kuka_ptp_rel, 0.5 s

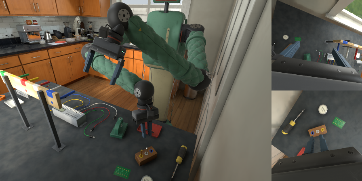R joints 80 15 -91 81 -105 70 -158, 884 125 958, 18 19 -97, 71 -71 0, 19. L joints 70 10 -43 83 46 -101 44, 954 -53 1244, 41 -22 -88, -12 -98 19, 110. Torso joints 767. Camera 1341 229 1439, -82 -30 -48, -36 93 3

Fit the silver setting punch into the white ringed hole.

END
